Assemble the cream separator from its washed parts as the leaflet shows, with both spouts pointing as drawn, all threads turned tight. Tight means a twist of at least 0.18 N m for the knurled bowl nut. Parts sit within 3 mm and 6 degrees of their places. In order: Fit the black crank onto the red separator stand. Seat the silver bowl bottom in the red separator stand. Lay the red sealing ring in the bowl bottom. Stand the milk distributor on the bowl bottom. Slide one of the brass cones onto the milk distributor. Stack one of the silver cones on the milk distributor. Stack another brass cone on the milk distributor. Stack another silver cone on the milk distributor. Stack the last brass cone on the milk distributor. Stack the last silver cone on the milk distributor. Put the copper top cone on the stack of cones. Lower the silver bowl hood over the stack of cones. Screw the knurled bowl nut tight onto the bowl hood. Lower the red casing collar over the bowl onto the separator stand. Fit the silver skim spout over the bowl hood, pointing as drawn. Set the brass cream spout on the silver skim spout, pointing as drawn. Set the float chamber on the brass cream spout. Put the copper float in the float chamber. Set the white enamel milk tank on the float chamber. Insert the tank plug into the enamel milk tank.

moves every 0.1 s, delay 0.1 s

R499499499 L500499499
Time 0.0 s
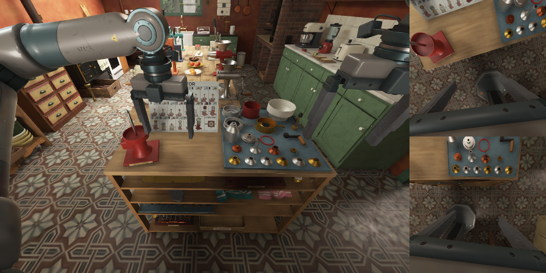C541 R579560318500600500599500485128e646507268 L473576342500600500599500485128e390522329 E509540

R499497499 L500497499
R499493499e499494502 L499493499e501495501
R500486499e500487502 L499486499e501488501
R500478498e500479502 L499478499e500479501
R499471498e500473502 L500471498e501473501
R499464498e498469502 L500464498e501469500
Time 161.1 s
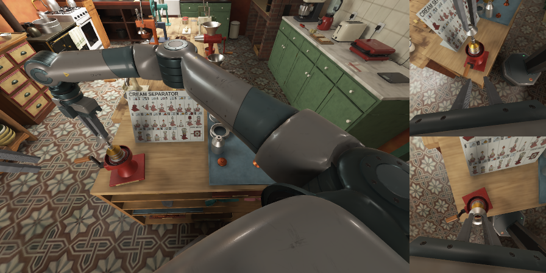C551 R399617347500600500595500469027e485547350 L357619315540586530560500420035e343541212 E468550

R503520499
R503533499
R502537499
R502533499
R502525499
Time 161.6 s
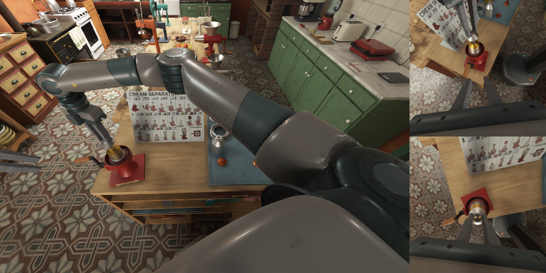C551 R400626347501600499595499469027e485552350 L357619315540586530560500420035e343541212 E468550

R502519499
R502516499
R502515500
R502514500
R502511500
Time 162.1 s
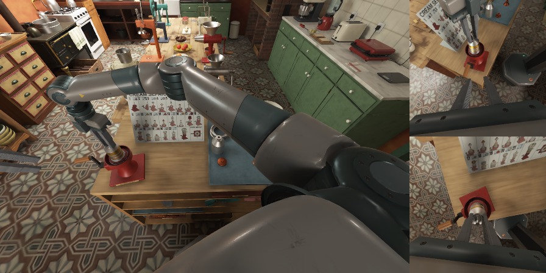C551 R400635347500600500595500469027e485558349 L357618315540586530560500420035e343541212 E468550

R502507499
hold
hold
R502501499500500500515
hold
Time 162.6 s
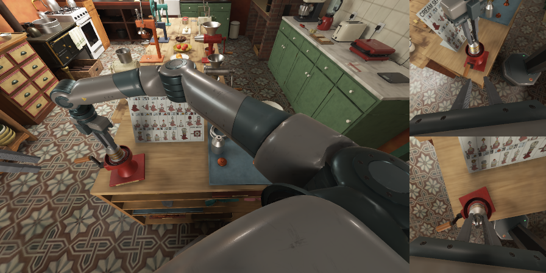C551 R400636347500600500595500469027e485559349 L357619315540586530560500420035e343541212 E468550

hold
hold
R502496499
R502484499
R502470500
R502451500
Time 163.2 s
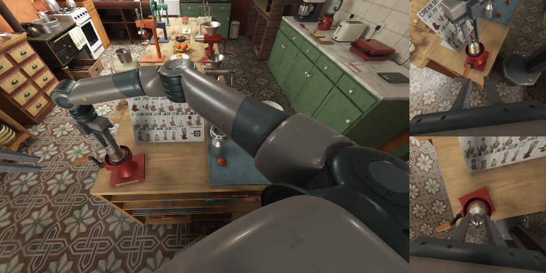C551 R400635346500600500595499469042e485557349 L357619315540586530560500420035e343541212 E468550

R505439500
R516443500
R531457501
R549481502
R563501503
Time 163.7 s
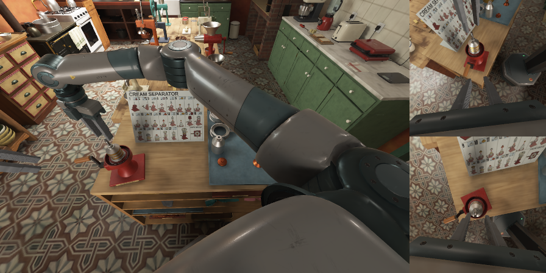C551 R403617347500600500595500469042e489547353 L357619315540586530560500420035e343541212 E468550

R572515504
R576522504
R577524503
R577525503e567511524
R577525502
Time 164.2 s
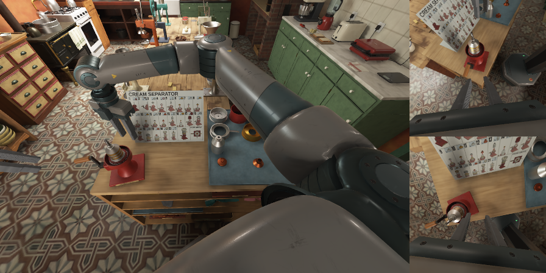C551 R428621349500600500595500469042e512549365 L357618315540586530560500420035e343541211 E468550

R578525503
R578524503
R578524503
R578524503
R577524503
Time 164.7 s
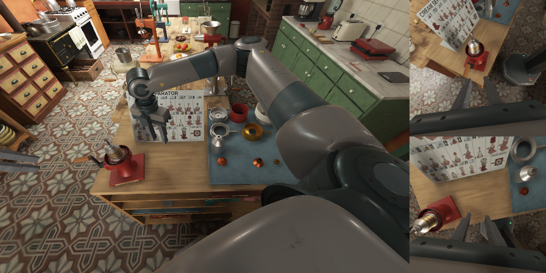C551 R460631350500600500595500469042e544553372 L357618315540586530560500420035e343540211 E468550

R577524503
R577524503e574509493
R577524503
R576524503
R576524502
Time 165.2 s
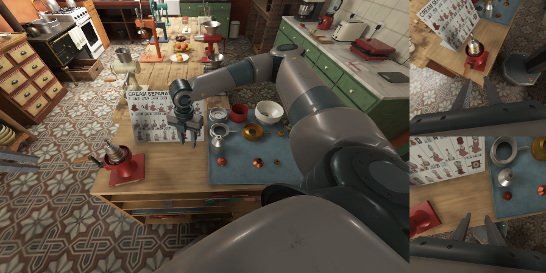C551 R488641352500600500595500469042e573558369 L357618315540586530560500420035e342541211 E468550

R576524502
R576524503
R577524503
R576524503e569500464
R576524503e566497461
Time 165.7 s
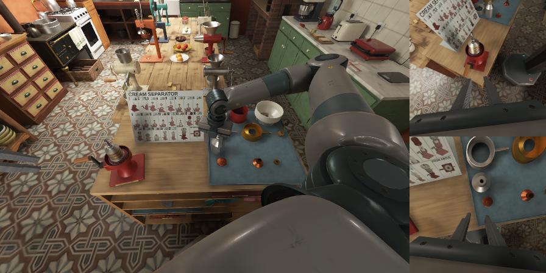C551 R514650354500600500595500469042e596561361 L357618315540586530560500420035e342541212 E468550

R576524503e562493459
R576524503
R576524503
R576524503
R576524503
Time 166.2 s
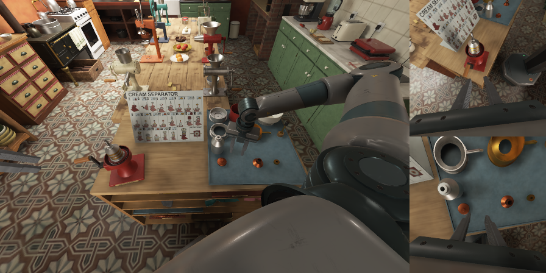C551 R543659356500600499595500469042e621559345 L357618315540586530560500420035e342541212 E468550

R574524503
R565527502
R552529502
R534526501
R520521500
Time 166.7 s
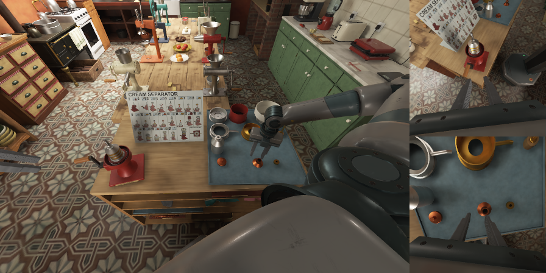C551 R571671357500600499595500469042e636556329 L356618315540586530560500420035e342541212 E468550

R509513500
R503508499
hold
hold
R500500499
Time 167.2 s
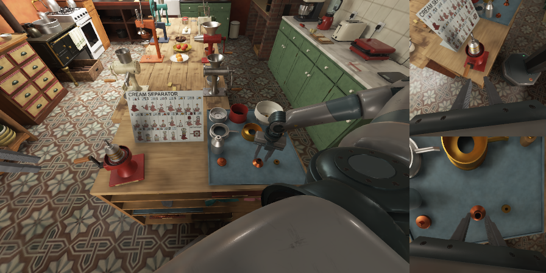C551 R574676357500600499595499469042e635556329 L357618315540587530560500420035e342541212 E468550

hold
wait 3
R498499499
hold
hold
hold
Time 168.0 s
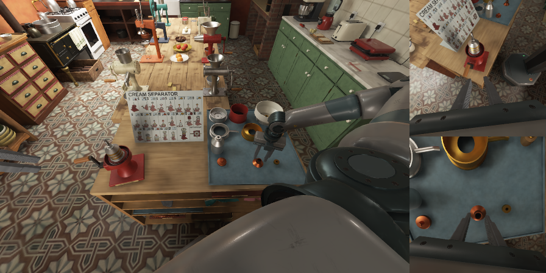C551 R574676357500600500595499469042e635557330 L357618315540587530560500420035e342541212 E468550

hold
R500507498
R501515498
R501519498
R501518499
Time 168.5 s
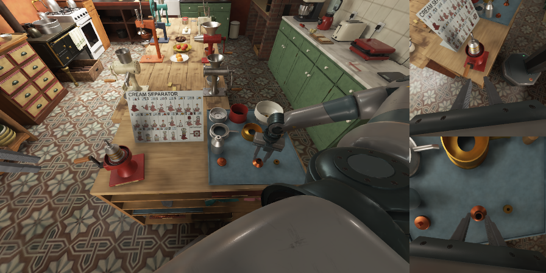C551 R574679357500600499595499469042e634558331 L357618315540587530560500420035e342541212 E468550

R501513499
R501508499
hold
hold
hold
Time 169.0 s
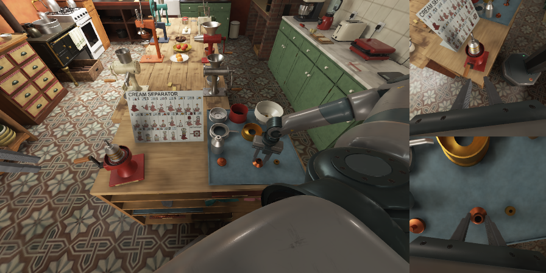C551 R574683357500600499595499469042e633559333 L357618315540587530560500420035e342541212 E468550

R500499499501500500460
R500499499500500500460
R500499499500500500463
hold
R499497499
R497486499
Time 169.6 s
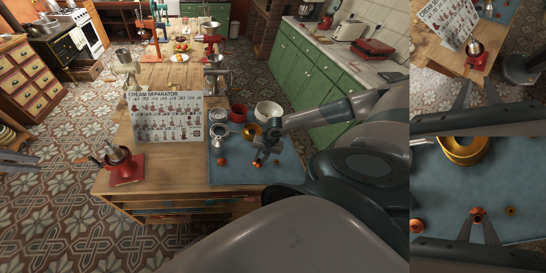C551 R574683357500600500595499469027e633559333 L357618315540587530560500420035e342541212 E468550

R493473499
R480460498
R464454497
R447456496
R436463495e472504533
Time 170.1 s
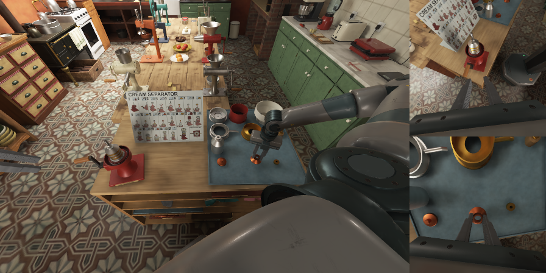C551 R567672357500600500595500468027e634557332 L356618315540587530560500420035e342541212 E468550

R429469495e461507542
R427472495e454506546
R427472495
R427473494
R427472494
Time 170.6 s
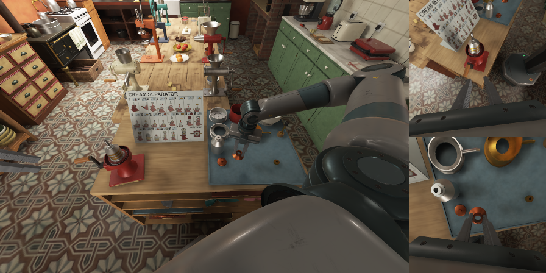C551 R541660355501600499595499469027e620560345 L357619315540587530560500420035e342541212 E468550

R427473494
R426473495e431500540
R426473494e429497537
R426473495e426496533
R426472494e426493529
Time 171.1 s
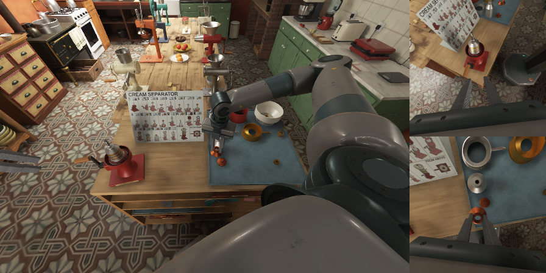C551 R512650354501600500595499469027e596561361 L357619315540587530560500420035e342541212 E468550

R427473494
R427472494
R427472495
R427473494
R426473495
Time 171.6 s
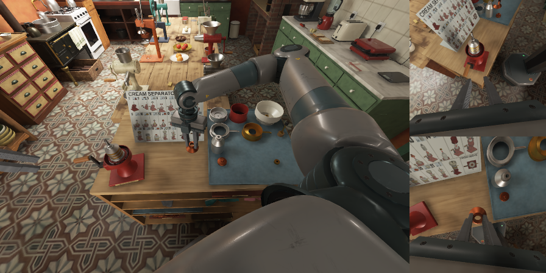C551 R484639352501600499595499469027e568557370 L357618315540586530560500420035e342540211 E468550

R426473494
R427473495e427485499
R427473494
R427472495
R427473494
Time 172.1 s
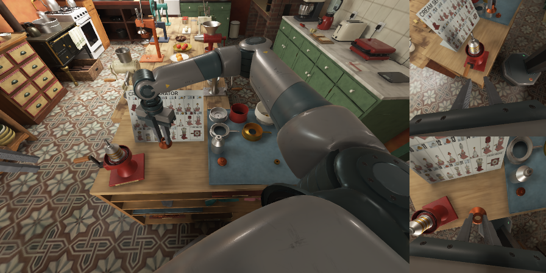C551 R455629350501600499595499469027e539552372 L357618315540586530560500420035e343540211 E468550

R428472495
R428473495
R428473495
R428473495
R428473495
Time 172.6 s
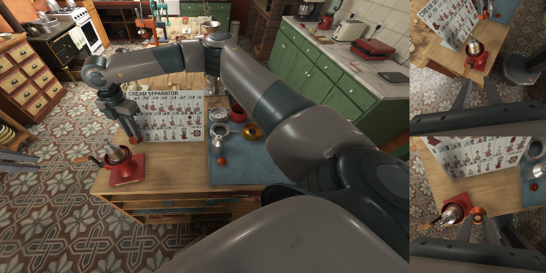C551 R427619348501600499595498469027e513547365 L357618315540586530560500420035e343540211 E468550

R429474495
R438483495
R450493496
R468503498
R483508499
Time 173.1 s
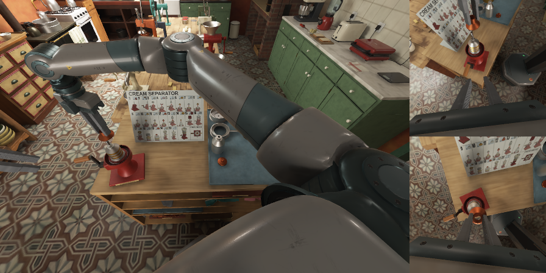C551 R402613347501600499595498469027e489544352 L357618315540586530560500420035e343540212 E468550

R494508500
R499506500
R501503500
hold
hold
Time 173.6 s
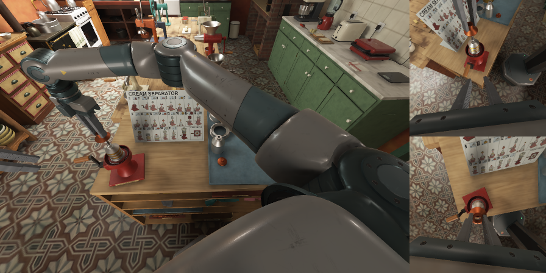C551 R399615347500600500595499469027e484546349 L357618315540586530560500420035e343540211 E468550

hold
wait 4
R504499500
hold
hold
R503498499
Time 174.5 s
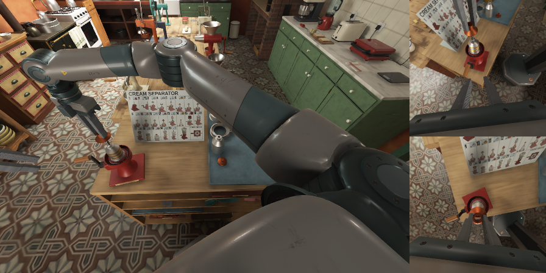C551 R399616347500600500595499469027e485546350 L357618315540586530560500420035e343540211 E468550

hold
R502498499
hold
R502499500
R502509499
R503521498
R503532498
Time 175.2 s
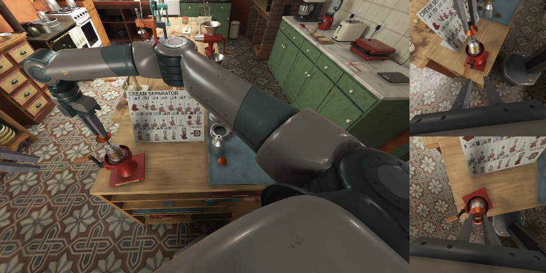C551 R399617347501600500595499469027e485547350 L357618315540586530560500420035e343540212 E468550

R503536499
R502532499
R502525499
R502518499
R502515499
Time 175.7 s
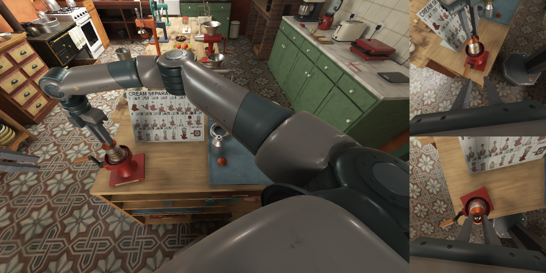C551 R400628346501600499595499469027e485553349 L357618315540586530560500420035e343540211 E468550

R502511499
R502508499
hold
hold
hold
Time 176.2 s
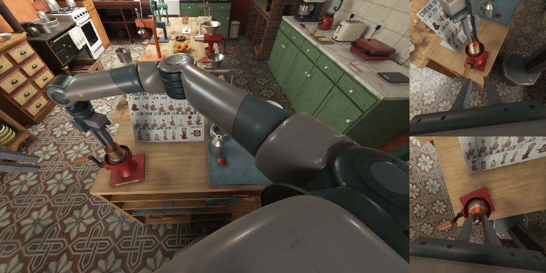C551 R400633346500600500595499469027e485556349 L357618315540586530560500420035e343540211 E468550

R502500500500500500514
hold
hold
hold
R502494499
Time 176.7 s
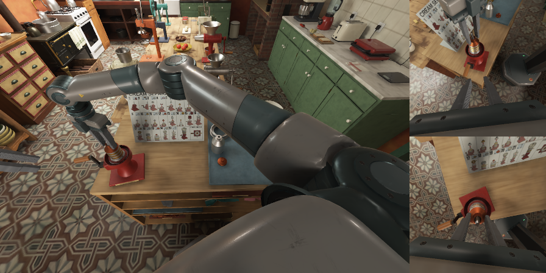C551 R400633346501600500595499469041e485556349 L357618315540586530560500420035e343540211 E468550

R502482499
R502465499
R502447500
R506440501500500500504
R517446504
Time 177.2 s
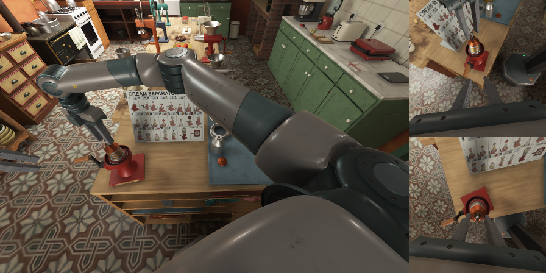C551 R400621347500600500595500469045e485549350 L357618315540586530560500420035e343540211 E468550

R532462507
R549484513
R562503516
R569515518
R572520518
